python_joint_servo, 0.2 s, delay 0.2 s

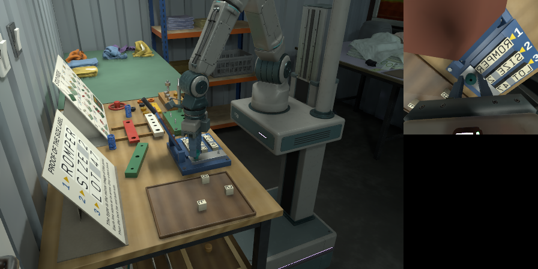R joints -33 28 -12 123 11 30 56, 446 160 61, 0 0 -100, -68 -73 0, 33. Torso joints 479. Base. Camera 760 981 569, -34 -82 -46, -92 39 -1
arm.servo_j([-0.573, 0.490, -0.209, 2.138, 0.190, 0.527, 0.974])
arm.gripper.move(0.033)
torso.move(0.479)
base.move(0.000, 0.000, 0.000)

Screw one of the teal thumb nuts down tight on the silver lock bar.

arm.servo_j([-0.354, 0.485, 0.045, 2.133, -0.040, 0.525, 0.214])
